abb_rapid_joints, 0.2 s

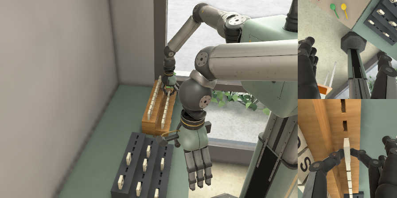R joints 69 96 -126 85 -34 6 -70, 193 -673 886, -1 0 -100, -87 48 1, 6, tips 0 -13 144, 23 77 145, 0 11 146, -23 78 145. L joints 135 30 -127 115 -64 29 -101, 478 164 1250, 0 0 -100, 0 -100 0, 126, tips 0 76 145, 23 -74 147, 0 -74 147, -23 -74 147. Torso joints 923. Base. Camera 712 567 1796, -24 -78 -58, -95 31 -2
T_ROB_R: MoveAbsJ [69.3,96.5,-125.8,85.4,-34.4,5.9,-69.8], vmax, fine, tool0;
T_ROB_R: g_MoveTo 6.1;
T_ROB_R: Set_thumb [0.0,-12.9,144.1];
T_ROB_R: Set_index [23.0,77.5,145.0];
T_ROB_R: Set_middle [0.0,10.9,145.9];
T_ROB_R: Set_ring [-23.0,78.3,145.1];
T_ROB_L: MoveAbsJ [134.8,30.4,-126.7,115.5,-63.7,29.3,-100.5], vmax, fine, tool0;
T_ROB_L: g_MoveTo 126.1;
T_ROB_L: Set_thumb [0.0,75.7,144.9];
T_ROB_L: Set_index [23.0,-74.1,146.5];
T_ROB_L: Set_middle [0.0,-74.1,146.5];
T_ROB_L: Set_ring [-23.0,-74.1,146.5];
Set_torso [923.3];
Set_base [0.0,0.0,0.0];

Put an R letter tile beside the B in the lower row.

T_ROB_R: MoveAbsJ [68.6,95.2,-126.9,84.6,-32.5,6.3,-68.9], vmax, fine, tool0;
T_ROB_R: g_MoveTo 0.0;
T_ROB_R: Set_thumb [0.0,-0.1,137.8];
T_ROB_R: Set_index [23.0,78.1,145.1];
T_ROB_R: Set_middle [0.0,-10.4,135.4];
T_ROB_R: Set_ring [-23.0,78.0,145.2];
Set_base [0.0,-0.1,0.0];
